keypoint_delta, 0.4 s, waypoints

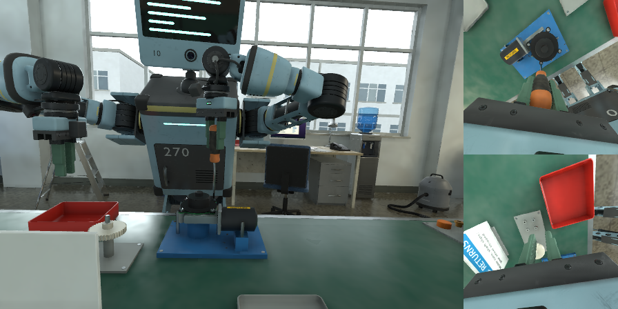R -384 130 535, 0 100 0, -3 0 100, 19. L -42 68 629, 1 100 0, -71 0 70, 29. Base. Camera 318, 1 15 99, 100 -4 0

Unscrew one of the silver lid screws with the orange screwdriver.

L500506500521499480479500520 B500500500
